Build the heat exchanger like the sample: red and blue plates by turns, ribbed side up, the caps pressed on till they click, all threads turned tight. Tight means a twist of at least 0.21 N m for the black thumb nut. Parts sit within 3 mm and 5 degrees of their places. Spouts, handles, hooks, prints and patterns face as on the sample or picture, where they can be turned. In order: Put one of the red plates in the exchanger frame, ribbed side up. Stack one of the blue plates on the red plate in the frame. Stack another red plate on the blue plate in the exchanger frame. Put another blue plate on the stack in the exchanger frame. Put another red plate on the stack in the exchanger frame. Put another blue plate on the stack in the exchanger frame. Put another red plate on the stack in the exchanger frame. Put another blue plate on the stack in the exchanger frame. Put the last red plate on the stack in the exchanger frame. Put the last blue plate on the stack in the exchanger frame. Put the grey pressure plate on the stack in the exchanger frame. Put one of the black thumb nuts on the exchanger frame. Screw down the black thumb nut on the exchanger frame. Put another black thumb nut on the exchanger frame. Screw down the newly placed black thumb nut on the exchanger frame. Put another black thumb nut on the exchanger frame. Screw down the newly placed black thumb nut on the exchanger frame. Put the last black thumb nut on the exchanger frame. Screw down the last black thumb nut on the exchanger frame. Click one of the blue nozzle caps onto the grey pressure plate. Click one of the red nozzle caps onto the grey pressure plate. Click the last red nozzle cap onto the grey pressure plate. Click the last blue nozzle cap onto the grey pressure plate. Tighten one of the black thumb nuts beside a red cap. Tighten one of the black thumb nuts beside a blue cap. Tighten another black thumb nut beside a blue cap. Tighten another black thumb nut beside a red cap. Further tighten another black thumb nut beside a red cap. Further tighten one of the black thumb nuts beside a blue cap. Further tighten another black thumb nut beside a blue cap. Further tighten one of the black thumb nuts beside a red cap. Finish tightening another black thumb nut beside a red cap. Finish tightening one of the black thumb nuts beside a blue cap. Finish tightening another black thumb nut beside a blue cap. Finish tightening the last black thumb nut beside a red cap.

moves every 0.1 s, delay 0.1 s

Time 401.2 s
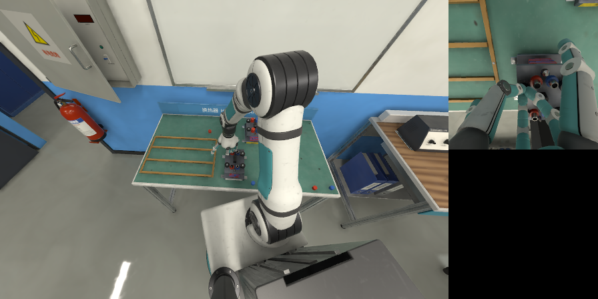C555 R506678374500600500552500415000t500494644i590471645m507505644r494506644l409470644e525537313

R501501498t500498501i505498497m498502501r500501501l495498498
R501494498500500500500t500494502i513496492m500506502r498505502l487496493
R501492499500485500500t500491502i513496492m502508502r497507502l485495490
R501495499500464500500t500491502i513496491m503507502r497506502l488496491
R501498499500452500500t500499501i512496491m500501501r500501501l490497491
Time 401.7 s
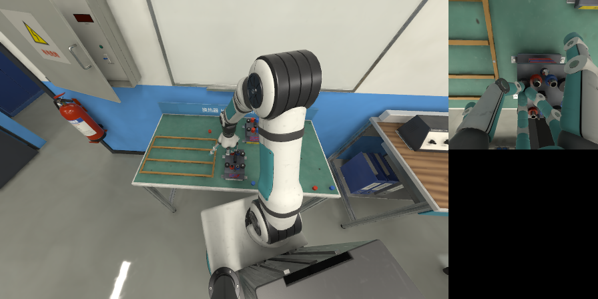C555 R506676374500600500560500420008t500488645i601467639m507509646r492510646l397467638e526536310

R501499499500449501500t500506498i507498494m497496498r503496498l494498495
R501499499500448501500t500502500i505498495m499498500r502498500l494498494
R501500499500448500500t500501500i502499498m499499500r501499500
R501500500500448500500t500504498i499500501m497497498r503497498l499500499
